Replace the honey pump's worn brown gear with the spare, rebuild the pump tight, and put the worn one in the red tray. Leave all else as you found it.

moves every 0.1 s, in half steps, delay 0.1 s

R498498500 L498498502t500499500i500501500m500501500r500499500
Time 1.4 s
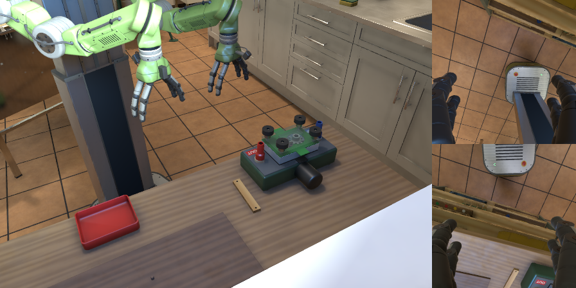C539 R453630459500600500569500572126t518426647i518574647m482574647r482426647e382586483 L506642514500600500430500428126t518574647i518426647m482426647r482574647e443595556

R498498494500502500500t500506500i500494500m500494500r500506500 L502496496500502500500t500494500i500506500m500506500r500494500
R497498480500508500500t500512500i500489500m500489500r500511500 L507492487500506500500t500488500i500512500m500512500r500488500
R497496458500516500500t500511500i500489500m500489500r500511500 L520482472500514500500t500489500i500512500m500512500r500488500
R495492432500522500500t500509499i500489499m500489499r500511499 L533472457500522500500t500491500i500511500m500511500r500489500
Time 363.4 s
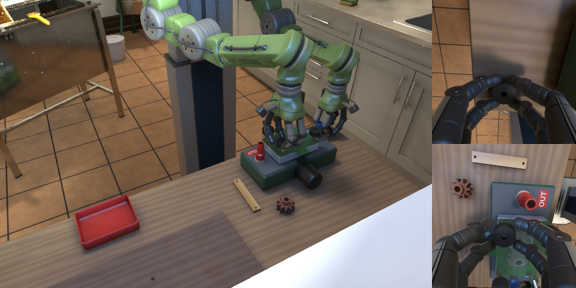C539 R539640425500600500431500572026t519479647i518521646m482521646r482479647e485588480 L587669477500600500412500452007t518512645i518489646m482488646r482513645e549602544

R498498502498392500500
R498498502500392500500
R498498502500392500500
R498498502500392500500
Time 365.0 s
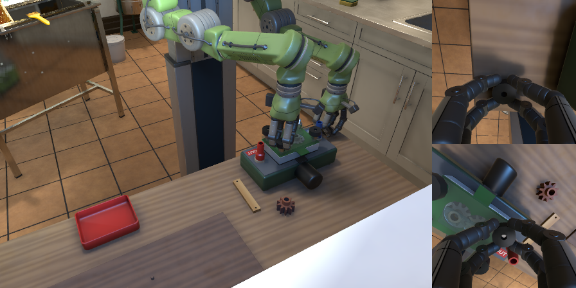C539 R539640426500600500452500412010t518486646i518512645m482514646r482488646e485583480 L587669477500600500412500452007t518512645i518489646m482488646r482513645e549602544

R498498500498574500500r500505498
R498498502500592498500i500497499 Lt500493498i500512495m500509497
R498498500500598498500t500505498i500495498m500492497r500506498
R498498500500600500500t500506497i500494497m500491496r500507497
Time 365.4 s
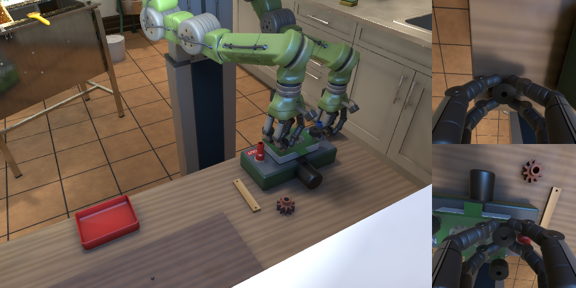C539 R539640426500600500410500457009t518487646i518512645m482514646r482488645e485586480 L587669477500600500412500452007t518512646i518489646m482488646r482513645e549602544

R498498502500600500500i500493497m500490496r500509497
R498498502500600500500t500507497 Lt500495498i500509496m500506498r500493498
R498498502500598498500 Lt500496498i500507497m500505498r500494498
R498498500500600498500t500506498m500490496r500508497 Lt500497499i500506498m500503499r500496499
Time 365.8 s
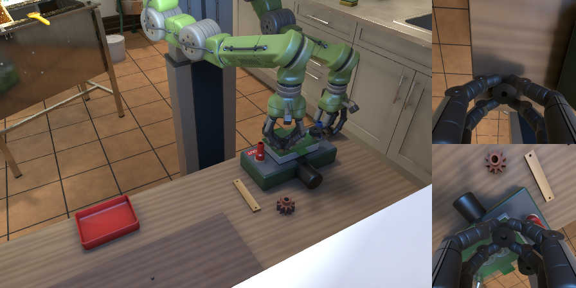C539 R539641426500600500405500530008t519487645i518511645m482513645r482489645e485590480 L587669477500600500412500452007t518512646i518488646m482488646r482513646e549602544

R498498502500600500500 Lt500498499i500505498m500502499r500496499
R498498502500598500500
R498498500500600500500
R498498500500600500500 Lt500497498m500503499r500495498
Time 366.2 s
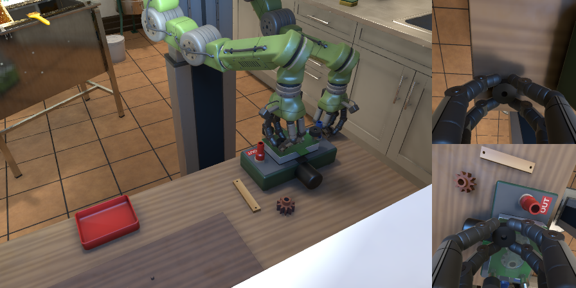C539 R539641426500600500450500587008t519487645i518511645m482513645r482488645e486594479 L587669477500600500412500452008t519512646i518488646m482487646r482514646e549602544

R498498502500600500500 Lt500495498i500507497m500505499r500494498
R498498502500600500500 Li500508496m500506498r500492497
R498498500500598500500 Lt500493497i500511495m500509497r500490496
R498498500500596500500 Lm500509496r500489495
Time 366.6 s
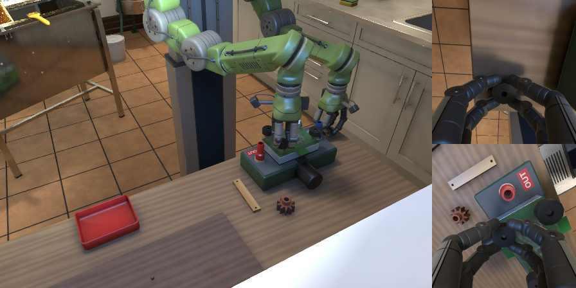C539 R539641426500600500522500597008t519487645i518511645m482513645r482489645e486598478 L587669477500600500412500452007t519512646i518489645m482488646r482513646e549602544

R498498502500582500500 Lr500490496
R498498502500564500500 Lr500490496
R498498500500536500500t500504498i500495498m500492497r500505498 Li500511495
Rt500503499i500497499m500494498r500503499
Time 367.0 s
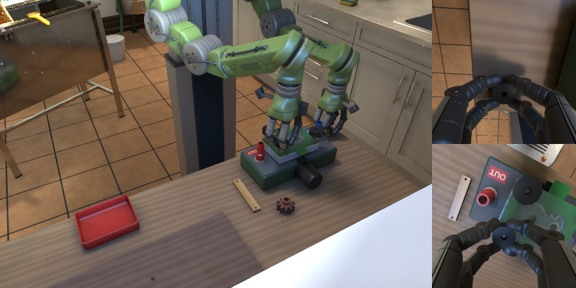C539 R539641426500600500564500576008t519487645i518511645m482513645r482489645e487600478 L587669477500600500412500452007t519511645i518489645m482488646r482513646e549602544

Ri500496499m500493498r500504499
Rt499505499i500494498m500491497r500505498
Rt499506498i500493497m500490496r500507497
Ri500492497r500508497
R498498502500512498500t500506497i500492496
R498498502500530498500m500490496
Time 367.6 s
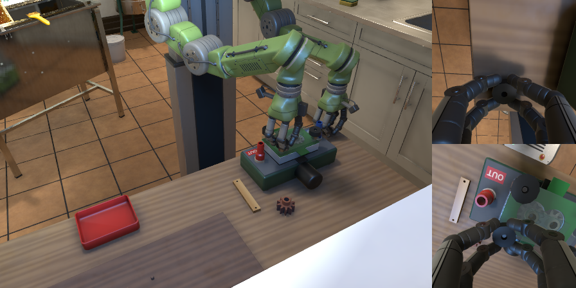C539 R539641426500600500565500576008t519487646i518511645m482513646r482489645e487600478 L587669477500600500412500452007t519511645i518489645m482488645r482513646e549602544

R498498500500542500500t500504498i500494498m500492497r500505498
R498498500500546500500t500503499i500497499m500493498r500503499
R498498502498536500500i500496498m500493497
R498498502500518500500t499505498i500494498m500491497r500505498
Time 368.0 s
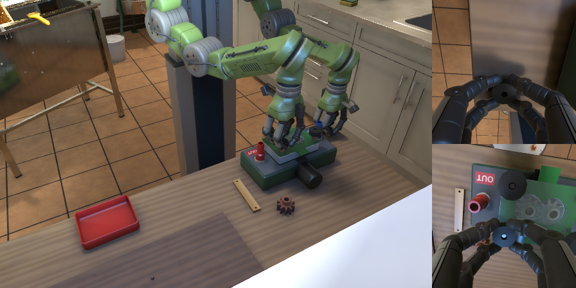C539 R539641426500600500585500553008t519487646i518511645m482514646r482489645e487602478 L587669477500600500412500452007t519511645i518489645m482488645r482513646e549602544

Rt499506497i500493497m500490496r500506497
R498498500t499507497m500489496r500507497
hold
R498498500498512500500
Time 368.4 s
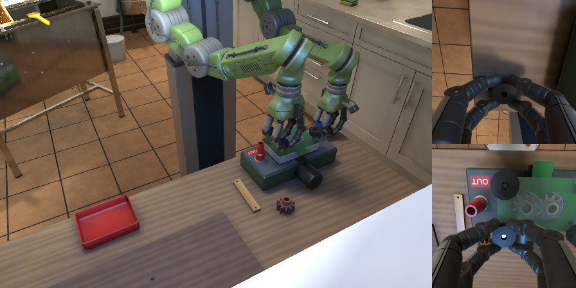C539 R539641426500600500587500549007t519487645i518511644m482514646r482489645e487602478 L587669477500600500412500452007t519511645i518489645m482488645r482513646e549602544

R498498500498530500500e502494500
R498498500500542500500
R498498500500546498500r500508496 Li501511496m501508497r501489496
R498498500500536498500
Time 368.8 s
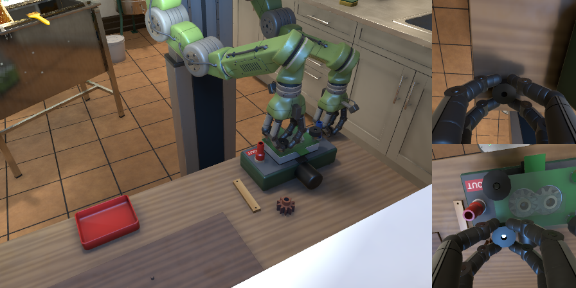C539 R539641426500600500596500528007t519487645i518510644m482513646r482489645e487602478 L587669477500600500412500452007t519511645i518489645m482488645r482513646e550602544

R498496500500518500500t500507497i500493497m500488495r500509496
hold
hold
R498496500500520500500
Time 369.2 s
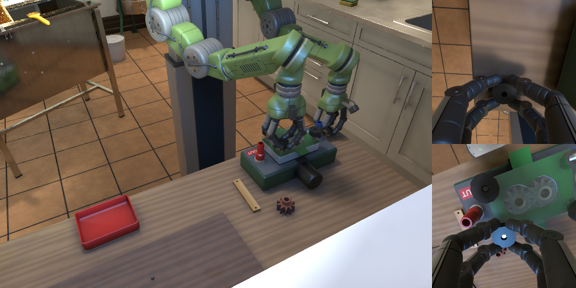C539 R539641426500600500599500517005t519488645i518510644m482513645r482490645e487602478 L587669477500600500412500452007t519511645i518489645m482488646r482513646e549602544

R498496500500540500500
R498496500500548500500
R498496500500544498500
R498496500498528498500 Lt499493498i501511496m501509497r501489496
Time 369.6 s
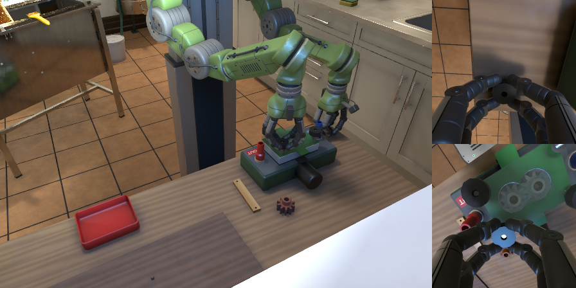C539 R539641426500600500599500490004t519489645i518509644m482512645r482490645e488604477 L587669477500600500412500452007t519511645i518489645m482488646r482513646e549602544

Li501511496m501509497r501489496
R498496500500504500500 Li501511495m501509496r501489495
Lt499495498i501510496m501507497r501491496
Lt499497498i501507497m501504498r501494497
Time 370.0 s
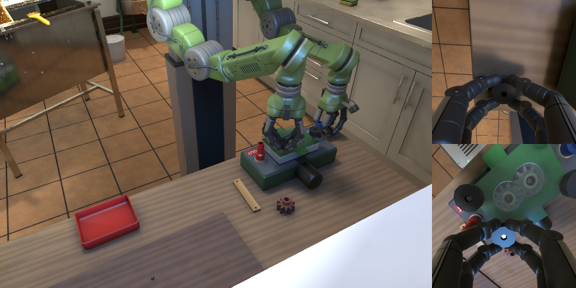C539 R539641426500600500598500482004t519489645i518509644m482512645r482490645e488604477 L587669477500600500412500452007t518511646i518489646m482488646r482512646e549602544

Ri500494498m500490496 Lt500499499i501504498m501502499r501497499
Rt499501500i500499500m500495498r500503499 Li501503499m501501500r501498500
Rt500493501i500508502m500505500r500493501 Lt500496498i501507497m501505498r501494498
Rt500487502i500515503m500512502r500486502 Lt500493498i501511496m501509497r501489496
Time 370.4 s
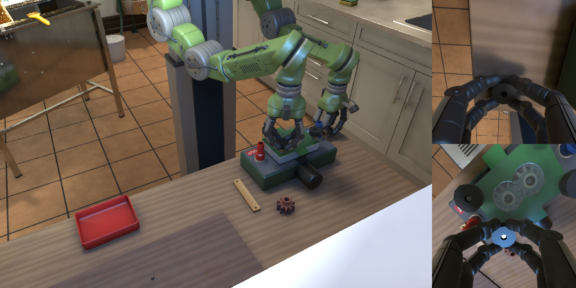C539 R540641426500600500598500482005t519488645i518509644m482513645r482490645e488604477 L587669477500600500412500452008t518512646i518488646m482487646r482513646e549602544

Rt500487501i500517502m500513501r500484501 Lt500493497i501511495m501510496r501489495
Rt499490501i500516502r500485501 Li501511495m501510496r501489495
Rt500497500i500507500m500504500r500494500 Li501510496m501508497r501490496
Ri500501500r500499500 Lt499495498i501510496m501508497r501491496
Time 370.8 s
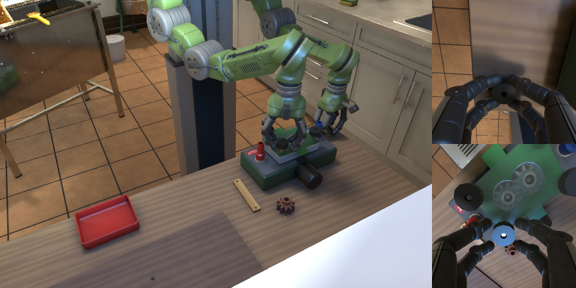C539 R539640425500600500598500481036t518474647i518526647m482525646r482474646e488604477 L587669477500600500412500452006t519511645i518489645m482488646r482512645e550602544

Rt500501500i500498500 Lt499494498i501511496m501509497r501490496
Rr500502500 Li501511496m501509497r501490496
Li501511496m501509497r501490496
Li501510496m501508497r501491497
Lt500495498i501508496m501507497r501492497
Lt500496498i501507497m501505498r501494497
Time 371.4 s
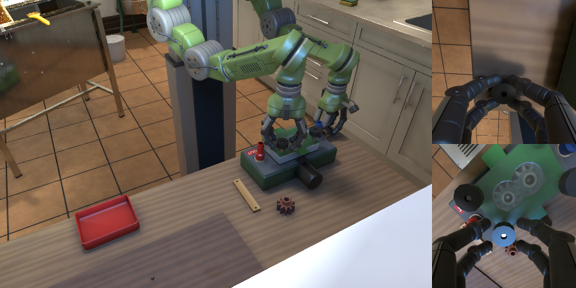C539 R539640425500600500598500481034t518475647i518525647m482525647r482475646e488604477 L587669477500600500412500452007t518511646i518489646m482488646r482513646e549602544

Lt500497499i501506498m501504499r501495498
R498492502 Li501505498m501503499r501495498
R498478502 Lt499495498i501508497m501506498r501492497
R496466506500494500500 Li501509496m501507497r501492497
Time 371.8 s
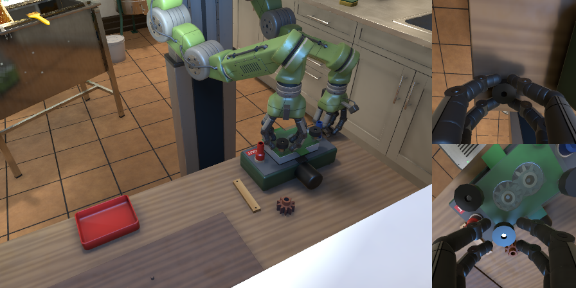C539 R539639426500600500598500481034t518475647i518525647m482525647r482475646e488603477 L587669477500600500412500452007t519512646i518488646m482487646r482513646e549602544

R493456515500484500500 Li501508496m501506497r501493497
R488460523500476500500 Li501508497m501506498r501493498
R484476529500468500500 Li501508497m501506498r501492497
R482492533500464502500 Lt500494497i501510496m501508497r501491496
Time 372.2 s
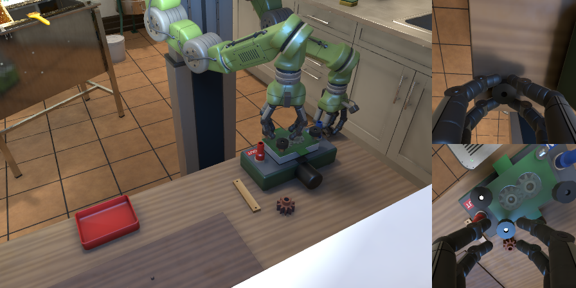C539 R538631429501600500600499495034t518475647i518525647m482525647r482475646e485597480 L587669477500600500412500452007t518511646i518488645m482487646r482513646e549602544

R483498535500462502500 Li501510496m501509497r501491496
R482500533500462500500 Li501510496m501508497r501491497
R482500533500464500500 Li501511495m501509496r501490496
R484498531500466500500 Li501511495m501510496r501490496
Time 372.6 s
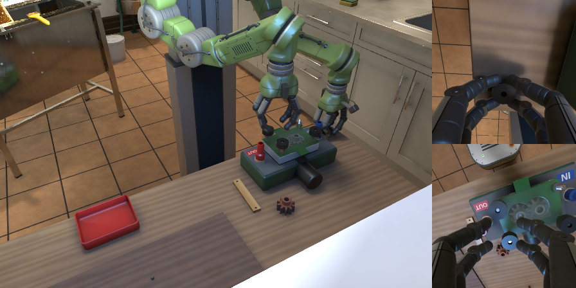C539 R534631436500600499597500523034t518475647i518525647m482525647r482475646e481597486 L587669477500600500412500452007t519511645i518488645m482488646r482512645e550602544

R486498529502470500500 Li501511496m501510497r501490496
R489500521502478502500 Lt499494498i501511496m501509497r501490496
R495500508500490502500 Li502511496m501509497r502490496
R498500502 Li502511496m501509496r502490496
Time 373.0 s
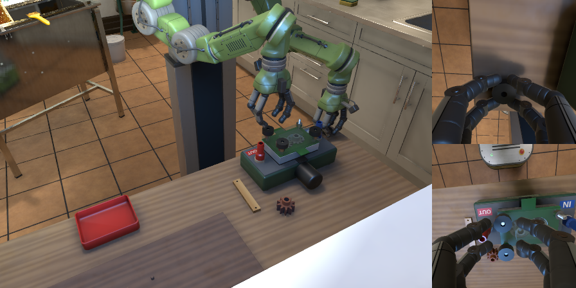C539 R532631441500600500591500541034t518475647i518525647m482525647r482475646e478596489 L587669477500600500412500452007t518511645i518489645m482488646r482512645e550602544

Li502510496m501509496r502490496
Li502509497m501508497r502491497
Lt500495498i502508497m501507498r502492497
Li502508497m501506498r502493497
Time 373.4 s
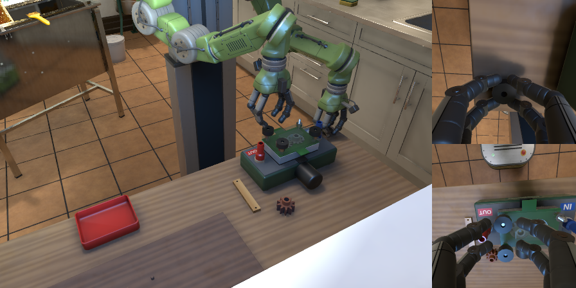C539 R532631441500600500591500541034t518475647i518525647m482525647r482475646e478596489 L587669477500600500412500452007t518511646i518489646m482488646r482513646e550602544

R496500502 Lt500496498i502507497m501506498r502493497
Li502506498m501505498r502494498
Lt499497499i502506498m501504498r502495498
Lt499496499i502507497m501505498r502494498
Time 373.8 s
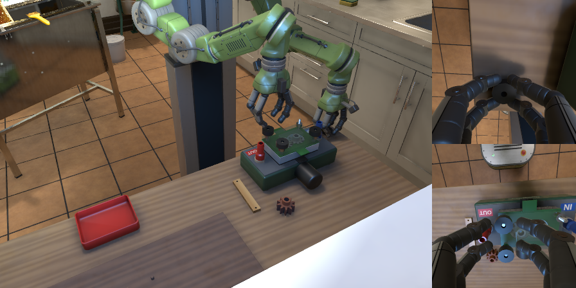C539 R532631441500600500591500541034t518475647i518525647m482525647r482475646e478596489 L587669477500600500412500452007t519512645i518488646m482488646r482513646e550602544

Lt499495498i502508496m501507497r502492497
R498500502 Li502508497m501507498r502492497
R498508502 Lt500496498i502507497m501506498r502493497
R498520502 Li502507497m501506498r502493497
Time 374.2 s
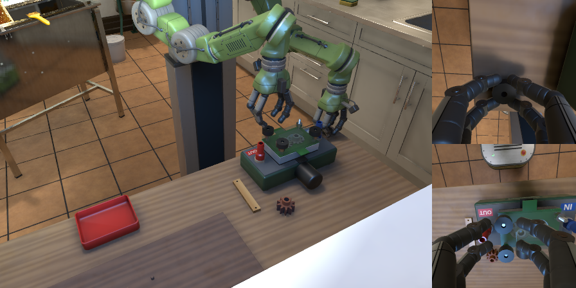C539 R532632441500600500591500541034t518475647i518525647m482525647r482475646e478597489 L587669477500600500412500452007t518512646i518489646m482488646r482513646e550602544

R498530502e496516502 Lt500495498i502507497m501506497r502493497
R498534500e494512504 Li502509497m501508497r502492497
R498530502e494508504 Lt499493497i502510496m501509496r502490496
R498522502 Li502511496m501509497r502490496
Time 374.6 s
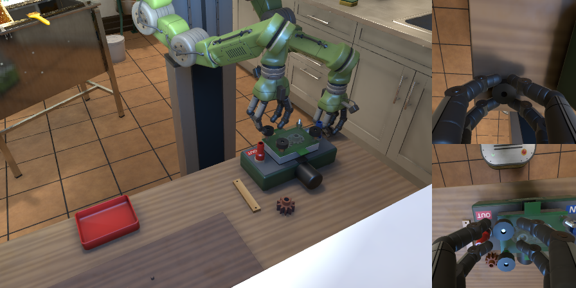C539 R532638441500600500591500541034t518475647i518525647m482525647r482475646e477600490 L587669477500600500412500452007t518512646i518489646m482488646r482513645e550602544

R498510502 Li502511495m501509496r502490495
Li502511496m501509497r502490496
Li502510495m501509496r502490496
Rt500503500i500497500m500497500r500502500 Li502510495m501509496r502490496
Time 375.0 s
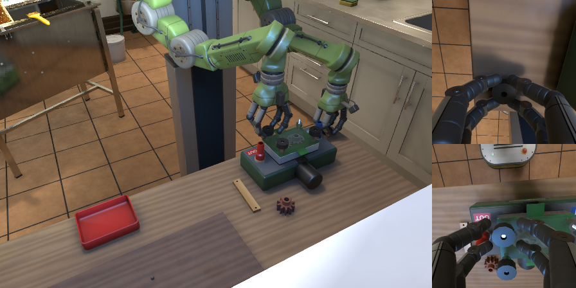C539 R532640441500600500591500541034t518475647i518525647m482525647r482475646e476600490 L587669477500600500412500452006t518511645i518489646m482488646r482512645e550602544

Rt500508500i500491500m500492500r500507500 Li502511495m501509496r502490496
Rt500511500i500488500m500488500r500511500 Li502510496m501509496r502490496
Rt500502499i500497499m500497499r500502499 Li502510496m501509496r502490496
Rt500506498i500491497m500491497r500509498 Li502510496m501509497r502490496
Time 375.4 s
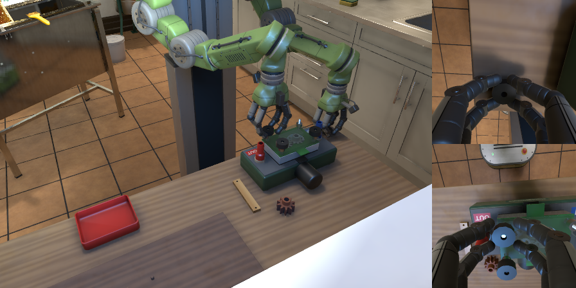C539 R532640441500600500591500541017t518484647i518517647m482517647r482482646e476600490 L587669477500600500412500452006t518511645i518489645m482488645r482512645e550602544

Rt500503500i500497500m500497500r500503500 Li502510496m501509497r502490496
Rt500503501r500503501 Li502510496m501509497r502490496
Rt500498501i500501501m500501501r500500501 Li502510496m501509496r502490496
Rt500503498i500493497m500493497r500508497 Li502510496m501509496r502490496
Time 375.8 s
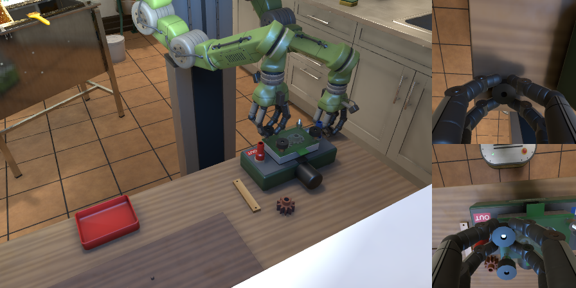C539 R532640441500600500591500541012t518486646i518514647m482515646r482484647e476600490 L587669477500600500412500452006t518511645i518489645m482488646r482512645e550602544

Rt500508496i500487494m500487494r500514494 Li502510496m501509496r502490496
Rt500507497i500488495m500488495r500512495 Li502510496m501509497r502490497
Rt500506498i500489496m500488496r500513495 Li501510496m501509497r501490497
Li501510496m501509497r501490496
